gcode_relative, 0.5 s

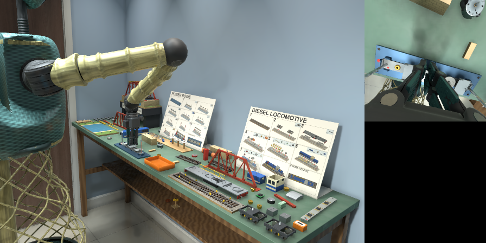R 531 -93 43, 0 0 -100, -2 -100 0, 8. Base. Camera -260 -1472 529, 62 75 -22, 77 -64 3

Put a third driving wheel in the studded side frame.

G91 G1 X0.1 Y0.1 Z40.9 A0.0 B0.0 C0.0 S22.7
